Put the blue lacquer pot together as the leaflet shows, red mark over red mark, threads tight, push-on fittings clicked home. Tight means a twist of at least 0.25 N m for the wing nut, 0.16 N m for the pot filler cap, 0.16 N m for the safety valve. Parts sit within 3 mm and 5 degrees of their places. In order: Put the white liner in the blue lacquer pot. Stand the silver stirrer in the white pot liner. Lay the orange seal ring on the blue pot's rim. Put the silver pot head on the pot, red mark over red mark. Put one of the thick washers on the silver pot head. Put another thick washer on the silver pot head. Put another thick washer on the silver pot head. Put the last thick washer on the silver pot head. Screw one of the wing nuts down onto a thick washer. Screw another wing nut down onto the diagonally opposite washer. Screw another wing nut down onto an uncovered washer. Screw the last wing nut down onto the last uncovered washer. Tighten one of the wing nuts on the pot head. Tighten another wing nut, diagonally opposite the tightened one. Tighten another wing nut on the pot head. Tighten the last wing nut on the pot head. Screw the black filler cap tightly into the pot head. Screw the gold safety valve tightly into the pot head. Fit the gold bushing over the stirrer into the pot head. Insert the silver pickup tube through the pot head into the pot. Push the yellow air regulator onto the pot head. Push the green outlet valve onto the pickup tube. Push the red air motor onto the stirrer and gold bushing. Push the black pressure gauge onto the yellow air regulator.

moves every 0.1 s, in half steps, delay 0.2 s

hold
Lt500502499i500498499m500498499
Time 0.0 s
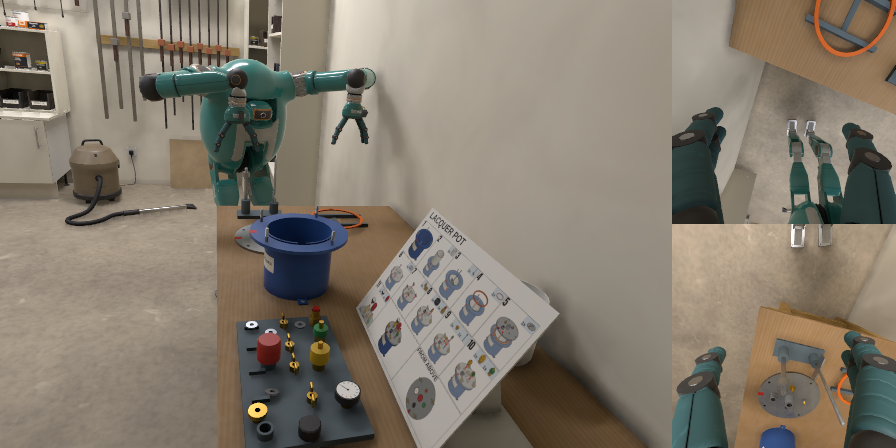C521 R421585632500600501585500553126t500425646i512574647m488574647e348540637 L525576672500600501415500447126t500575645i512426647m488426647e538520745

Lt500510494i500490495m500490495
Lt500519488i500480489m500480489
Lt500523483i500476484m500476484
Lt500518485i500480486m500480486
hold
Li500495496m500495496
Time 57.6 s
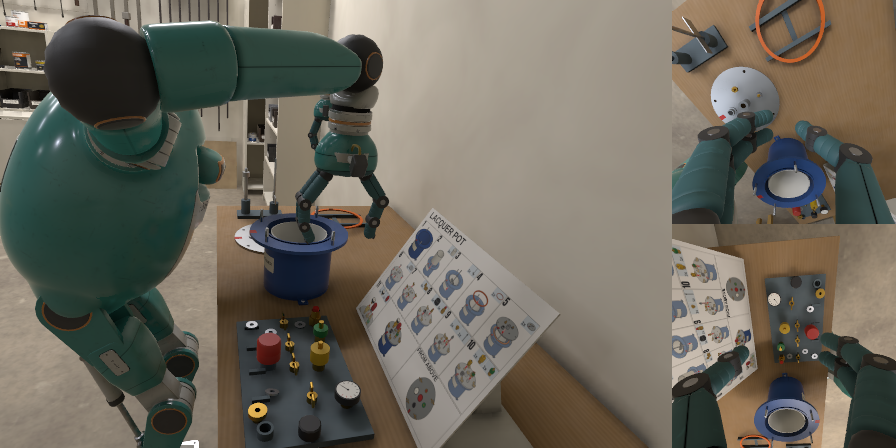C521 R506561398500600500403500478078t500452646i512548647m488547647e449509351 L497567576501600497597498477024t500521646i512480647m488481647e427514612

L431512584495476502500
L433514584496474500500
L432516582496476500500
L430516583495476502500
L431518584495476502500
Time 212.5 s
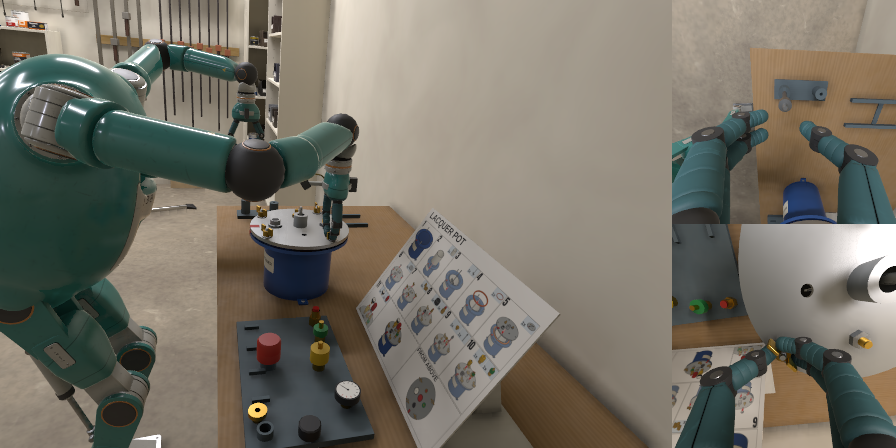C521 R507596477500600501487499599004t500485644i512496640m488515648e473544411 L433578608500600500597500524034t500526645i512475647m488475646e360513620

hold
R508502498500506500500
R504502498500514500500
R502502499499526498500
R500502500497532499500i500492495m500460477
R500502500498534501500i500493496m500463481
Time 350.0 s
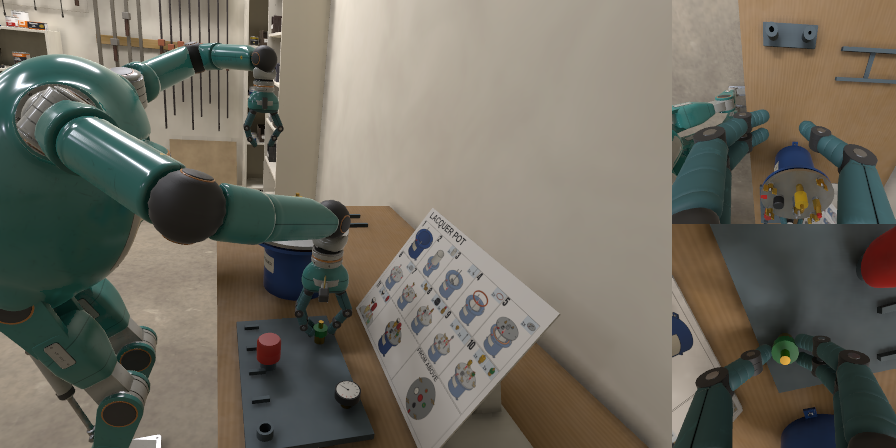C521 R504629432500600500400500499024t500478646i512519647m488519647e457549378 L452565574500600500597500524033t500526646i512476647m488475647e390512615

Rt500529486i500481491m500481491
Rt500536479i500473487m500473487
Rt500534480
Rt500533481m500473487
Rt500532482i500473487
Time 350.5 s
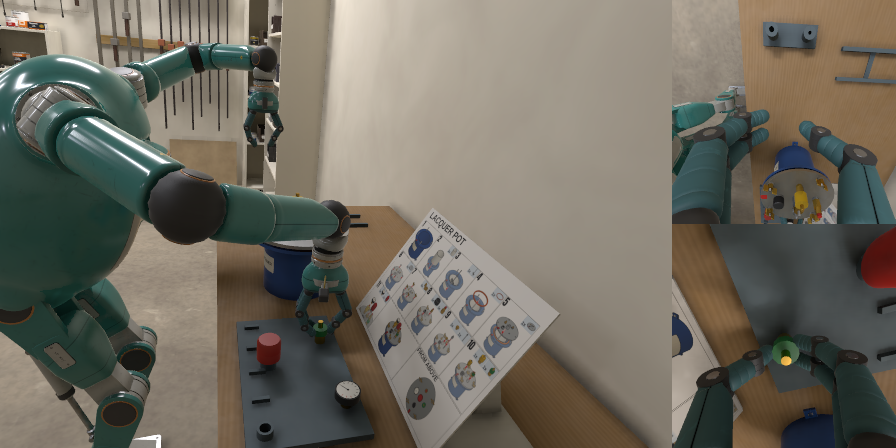C521 R504629432500600500400500499019t500482644i512518646m488518646e457549378 L452565574500600500597500524033t500526646i512476647m488475647e390512615

hold
R500498500
R500482500
R499460503
R496434515
R493414527
R490408542
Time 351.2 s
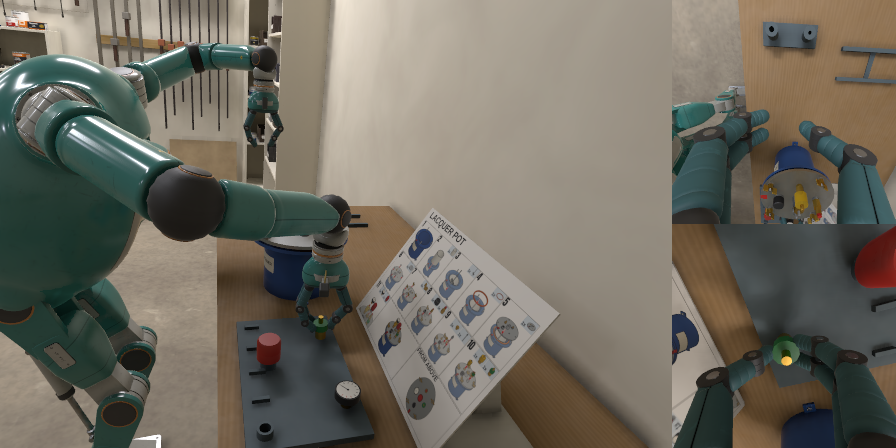C521 R503624432500600500400500499019t500482644i512518646m488518646e457545377 L452565574500600500597500524033t500526646i512476647m488475647e390512615

R487412554
R483420565
R482424572
R480430577
R479434580e530476552
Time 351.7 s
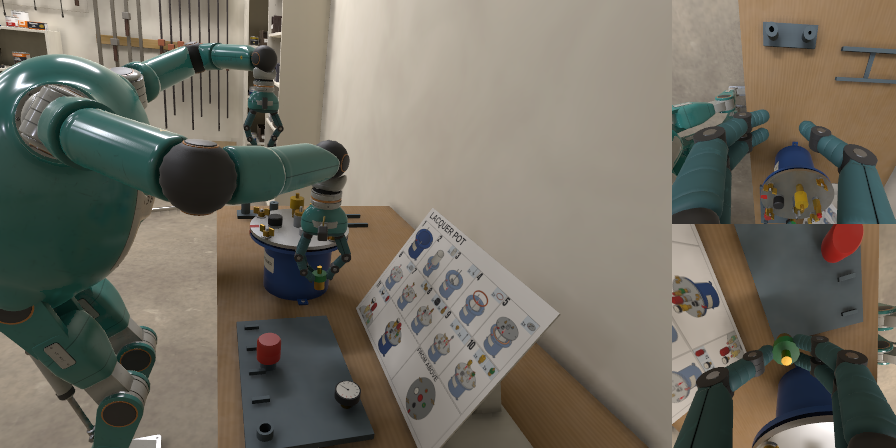C521 R500600446500600500400500499019t500482644i512518646m488518646e462538384 L452565574500600500597500524033t500526646i512476647m488475647e390512615

R478440582e529476559
R477444585e530480565
R477448590503502501500
R479460589
R482472576
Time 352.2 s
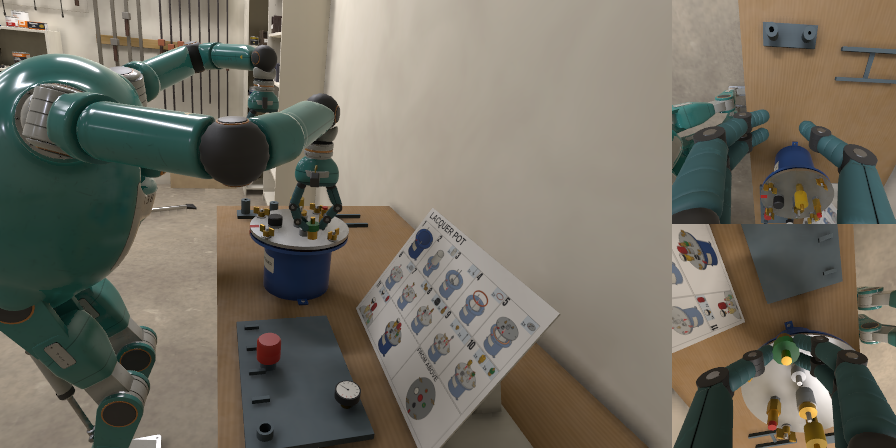C521 R494583469500600500400500499019t500482644i512518646m488518646e470533401 L452566574500600500597500524033t500526646i512476647m488476647e390512615

R485492558
R492502530
R500502509
hold
R500500500
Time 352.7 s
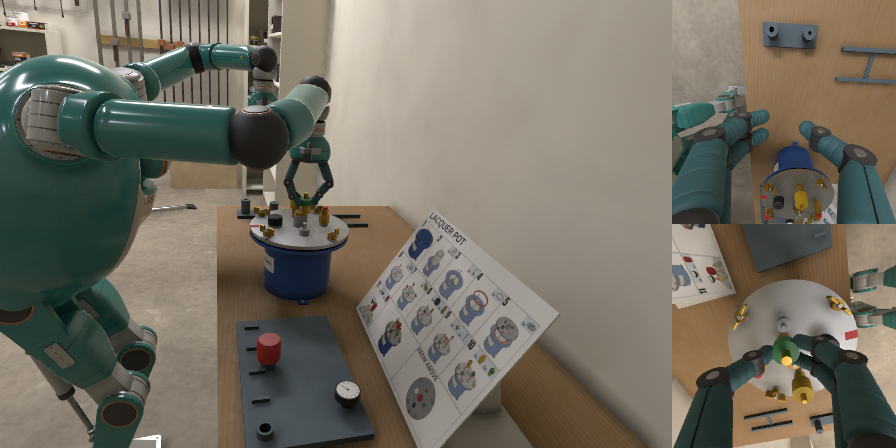C521 R491579484500600500400500500019t500482644i512518646m488518646e473532412 L452565574500600500597500524033t500526646i512476647m488476647e390512615

hold
R500504496
R500512491499500503500
R501518488498500505500
R502520486
R502518490499500503500
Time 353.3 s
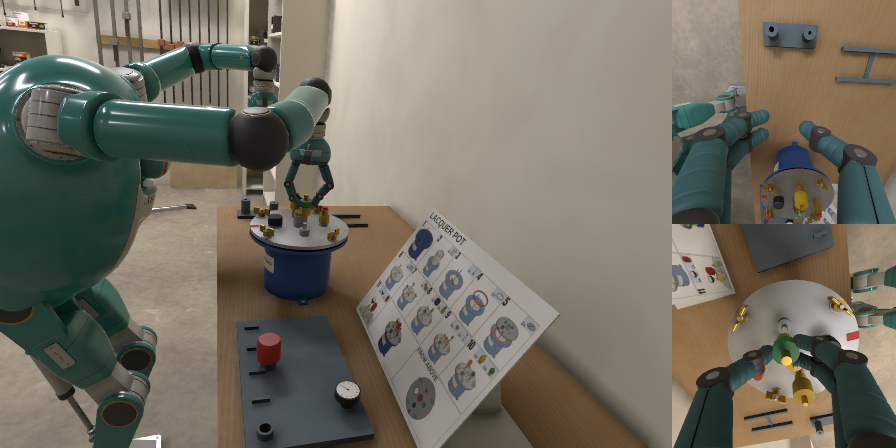C521 R491581483498600500400498499019t500482644i512518646m488518646e473533411 L452565574500600500597500524033t500526646i512476647m488475647e390512615

R500514496
R500512500
R500510500
hold
hold
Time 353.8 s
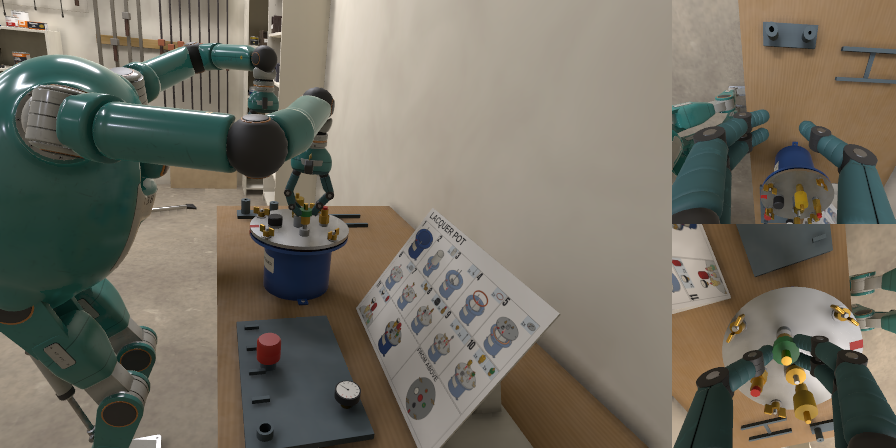C521 R491585481496600499400496499019t500482644i512518646m488518646e473535410 L452565574500600500597500524033t500526646i512476647m488475647e390512615

R500510500
R500518500t500532484m500472487
R500524500
R500528500
R499532498
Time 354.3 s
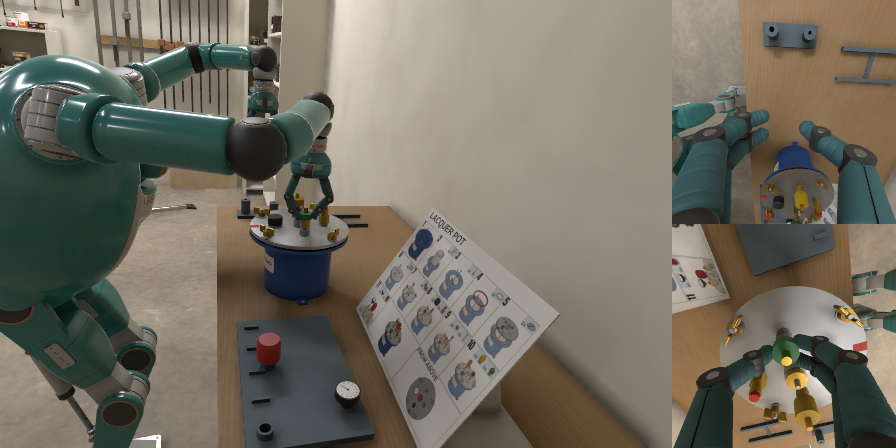C521 R491587481497600500400497499019t500482644i512517646m488518646e473536410 L452565574500600500597500524033t500526646i512476647m488476647e390512615

R500530500
R500522500t500533482m500474488
R499514498
R499506498
R500500500
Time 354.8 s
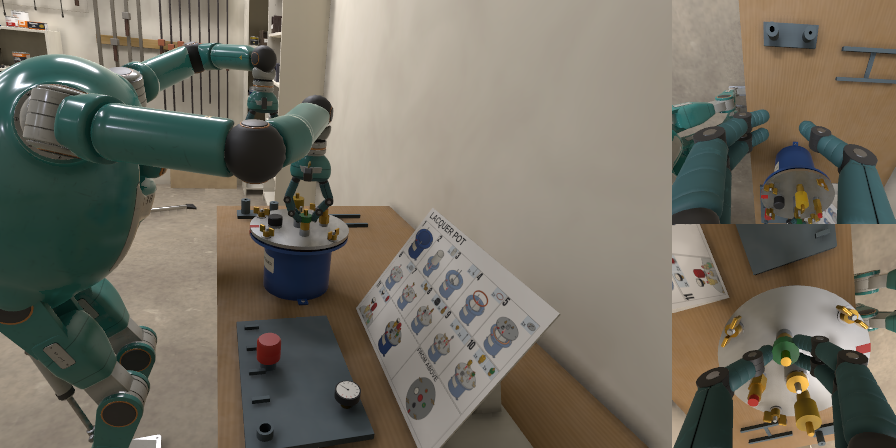C521 R491588481497600500400497499018t500482644i512517646m488517646e473537410 L452566574500600500597500524033t500526646i512476647m488476647e390512615

R500500500
hold
hold
hold
Rt500526488i500480492m500479492
Rt500509497i500493498m500493498
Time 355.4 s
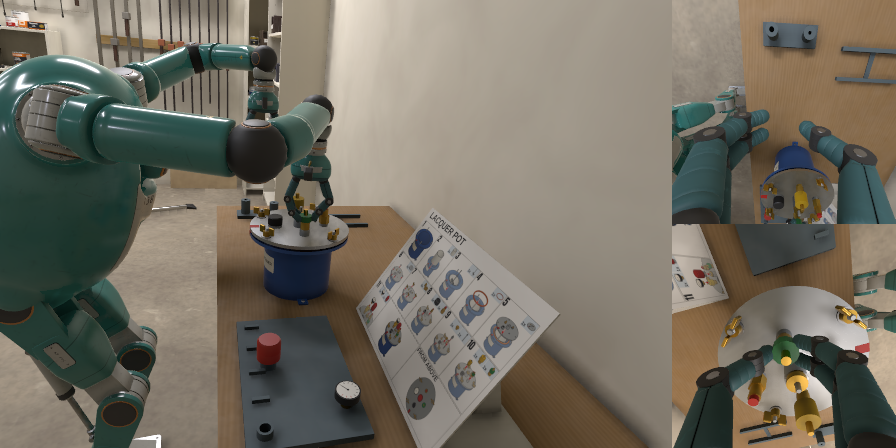C521 R491588481497600499400497499020t500481644i512518646m488518646e473537410 L452565574500600500597500524033t500526646i512476647m488476647e390512615

Rt500499500i500501500m500501500
Rt500498500i500502500m500502500
Rt500497500i500503500m500503500
Rt500497500i500504500m500503500
Rt500497500m500503500
Ri500503500m500503500
Rt500498500i500502500m500503500
Rt500498501i500502500
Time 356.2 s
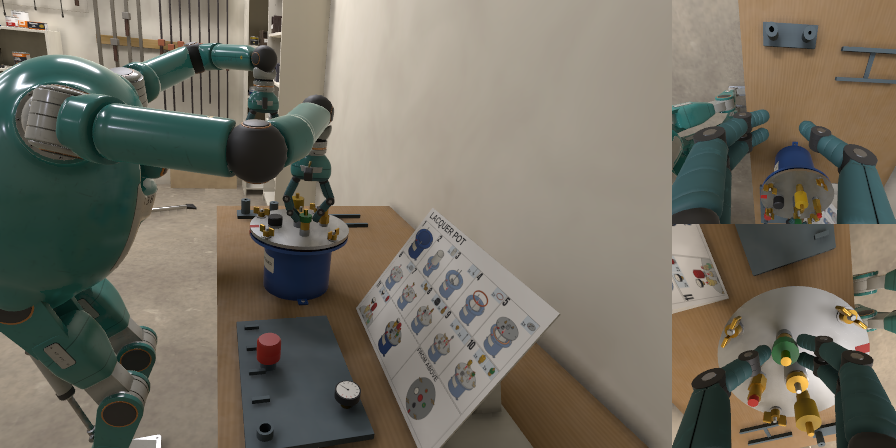C521 R491588481496600499400496499030t500476645i512523646m488523647e473537410 L452565574500600500597500524033t500526646i512476647m488475647e390512615

R500496500
R500476500
R500456496
R495458476
R492476453500498500500t500496500i500504500m500504500
R490506430t500492500i500509500m500508500
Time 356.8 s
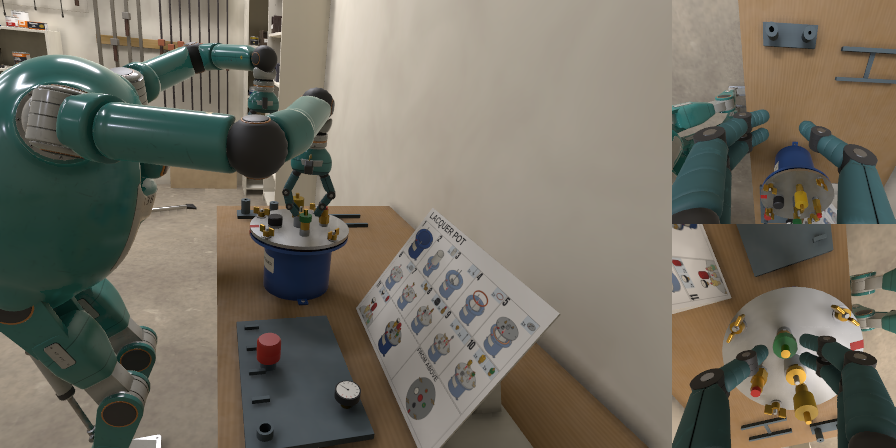C521 R491582480497600499400497499034t500474646i512525646m488525647e473533408 L452565574500600500597500524033t500526646i512476647m488476647e390512615

R487530414500496500500t500492500i500508500m500508500
R486542407500494500500
R486542407502494499500
R484542408500494500500
R484542408499494498500
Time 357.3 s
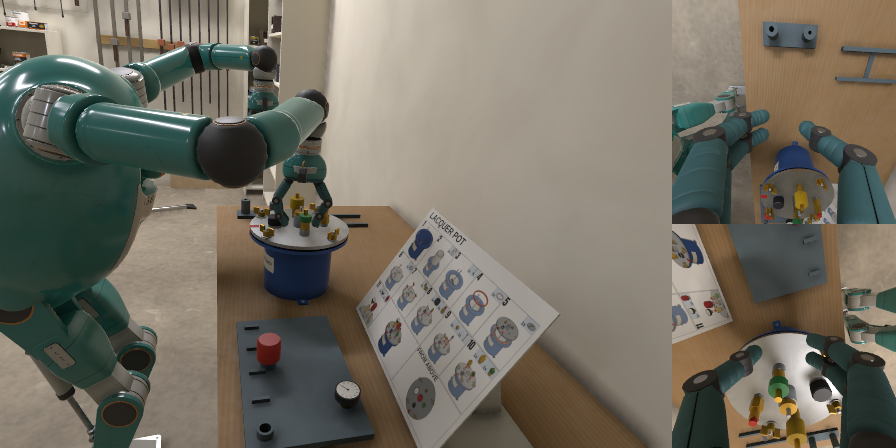C521 R488587459497600500400497496050t500466646i512533647m488533647e464534386 L452565574500600500597500524033t500526646i512476647m488475647e390512615

R487544409499494498500
R487544409499494498500
R485546410500494500500e437476439
R485548410500496500500
R486550412499496498500
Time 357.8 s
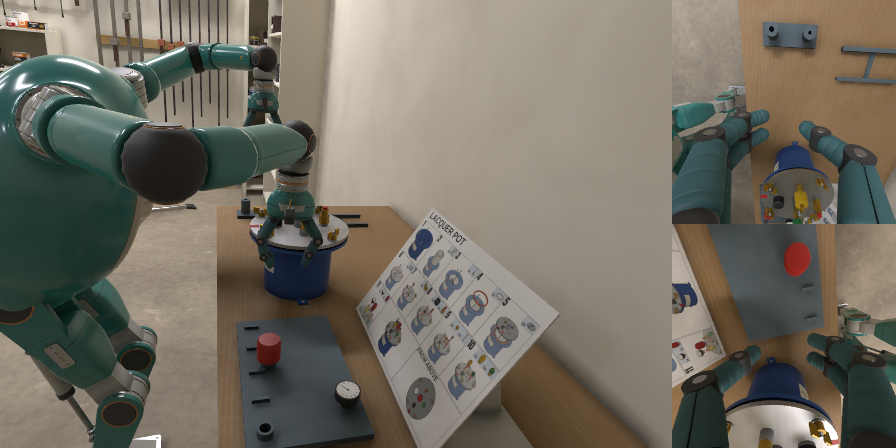C521 R484598434499600500400499490051t500466646i512533646m488533647e448532367 L452565574500600500597500524033t500526646i512476647m488475647e390512615

R488554415499494498500
R490548434
R493540455
R496524477
hold
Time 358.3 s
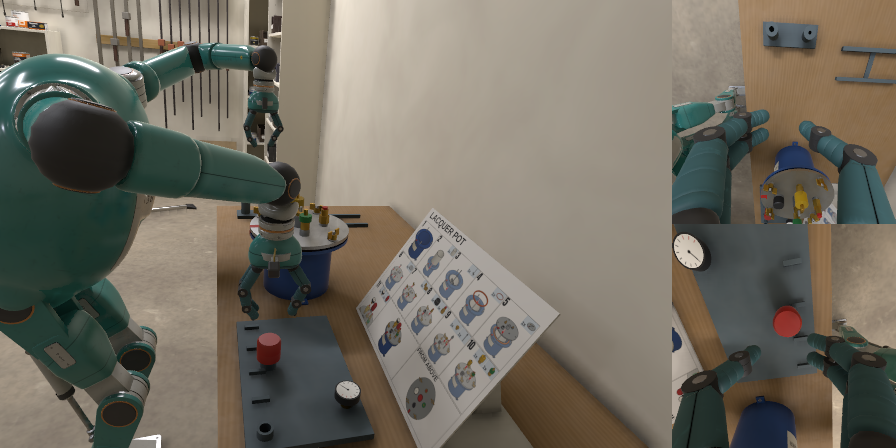C521 R480612413500600500401500486051t500466646i512533646m488533647e436527359 L452565574500600500597500524033t500526646i512476647m488475647e390511615

hold
hold
hold
R502516499500498500500
R502532499
R500538500
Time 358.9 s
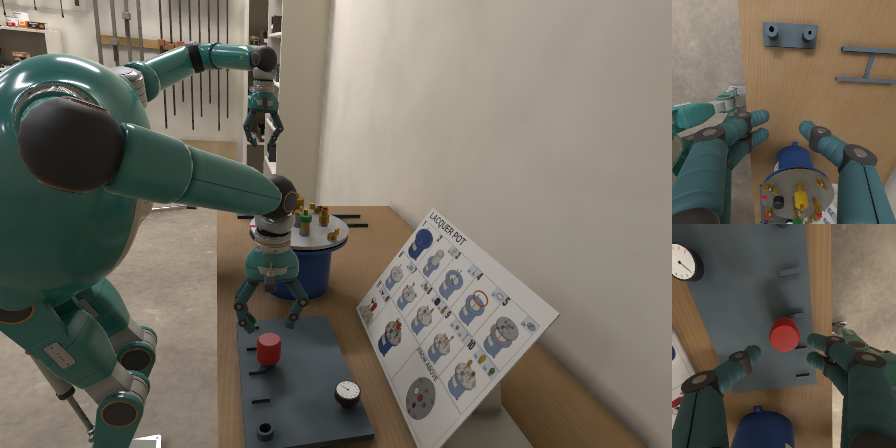C521 R480614411500600500401500486051t500466646i512533646m488533647e436528358 L452565574500600500597500524033t500526646i512476647m488476647e390511615

R500538500
R500532500
R499522498
R500512500
hold
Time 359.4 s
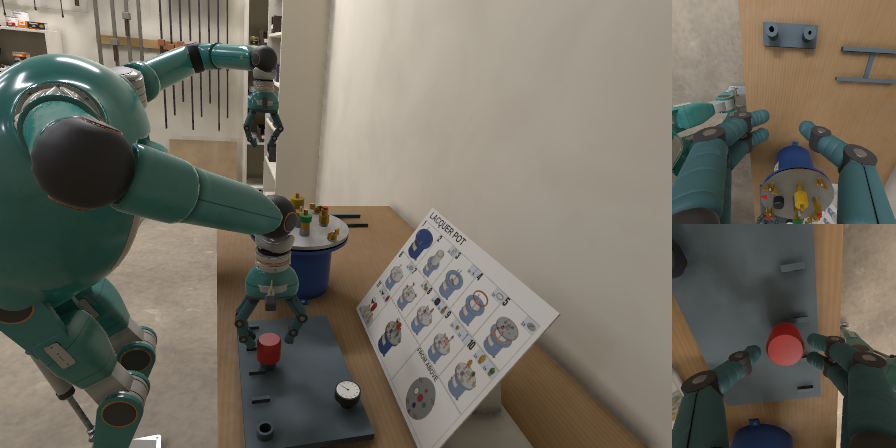C521 R480623411500600500401500486051t500466646i512533646m488533647e437533359 L452565574500600500597500524033t500526646i512476647m488475647e390511615

hold
Rt500504500i500496500m500496500
Rt500505500i500495500m500495500
Rt500505500i500495500m500495500
Rt500505500i500495500m500495500
Rt500505500i500495500m500495500
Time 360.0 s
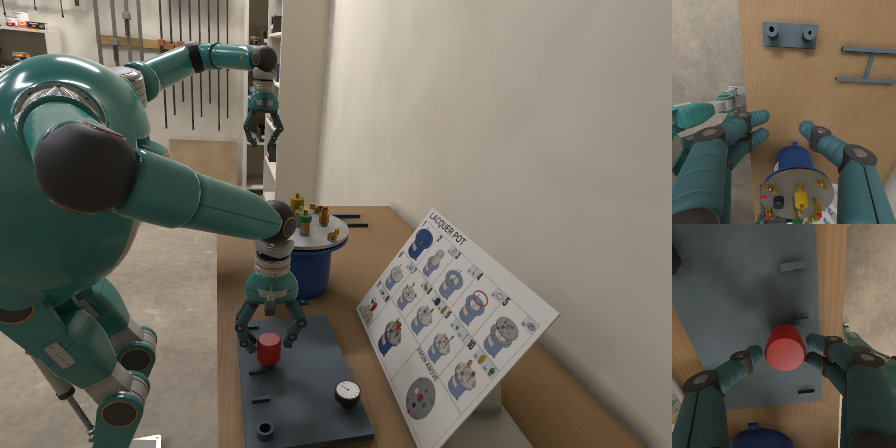C521 R480624411500600500401500486044t500469646i512530647m488530647e438533359 L452565574500600500597500524033t500526646i512476647m488475647e390511615

Rt500505500i500499500m500495500
Rt500506498i500495499m500495499
Rt500520493i500484496m500485496
Rt500532485i500474491m500475491
Rt500531486
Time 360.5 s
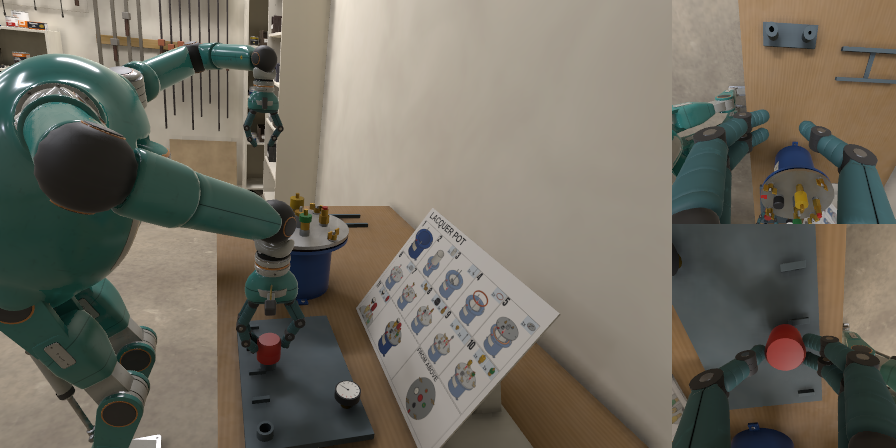C521 R480624411500600500401500486036t500473645i512527647m488526647e438533359 L452565574500600500597500524033t500526646i512476647m488475647e390511615

Rt500531486i500474491m500475491
hold
hold
R499480503t500530487
R499460507
R503440530
